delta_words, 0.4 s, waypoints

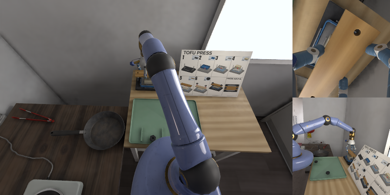R -3 652 650, 0 100 3, 4 -3 100, 78, tips 0 -39 147, 41 30 147, -42 29 147. Base. Camera 773, 0 83 56, 100 0 0

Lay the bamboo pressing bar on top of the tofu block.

R down 6 close 16t500519494i502491500m498490500 B500500501
